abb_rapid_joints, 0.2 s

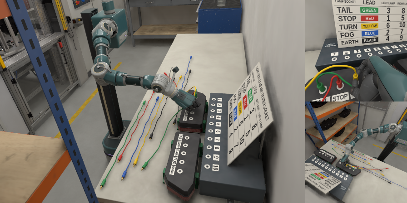R joints 38 63 -34 69 81 -41 30, 648 -457 84, 29 49 -82, 87 -49 2, 2, tips 18 34 107, 18 57 108, 7 45 62, -10 44 56, -22 42 51. Torso joints 716. Base. Camera 775 -1452 788, -27 79 -55, 96 27 -10
MoveAbsJ [38.1,62.8,-33.7,68.8,81.3,-40.7,29.5], vmax, fine, tool0;
g_MoveTo 2.0;
Set_thumb [18.2,34.0,106.7];
Set_index [18.3,57.1,108.1];
Set_middle [6.6,45.0,62.3];
Set_ring [-10.1,43.5,55.7];
Set_little [-21.8,42.0,50.9];
Set_torso [716.4];
Set_base [0.0,0.0,0.0];

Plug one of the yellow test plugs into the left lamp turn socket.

MoveAbsJ [37.9,62.1,-33.8,67.9,81.4,-40.4,28.7], vmax, fine, tool0;
g_MoveTo 0.0;
Set_thumb [20.3,53.6,95.2];
Set_index [22.2,39.5,96.6];
Set_middle [6.6,44.2,63.0];
Set_ring [-10.2,43.6,55.4];
Set_little [-21.3,41.9,51.2];
Set_base [0.1,-0.1,0.0];
